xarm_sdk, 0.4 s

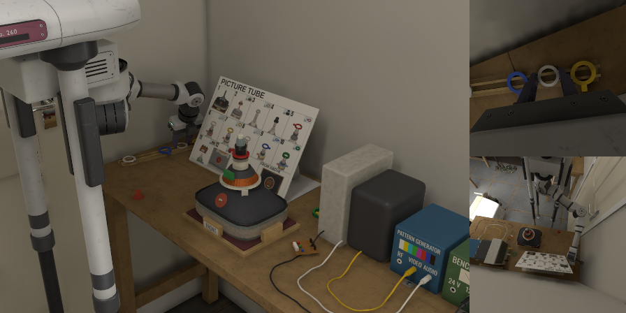R 747 404 788, 5 40 -91, 99 -13 0, 41. Base. Camera -332 -1087 1635, 60 67 -44, 75 -67 0
arm.set_servo_cartesian([746.9, 404.3, 788.2, 179.9, -24.1, 82.7])
arm.set_gripper_position(319)
base.move(0.0, 0.0, 0.0)

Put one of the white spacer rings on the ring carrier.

arm.set_servo_cartesian([746.9, 404.3, 802.2, 179.9, -24.1, 82.6])
arm.set_gripper_position(291)
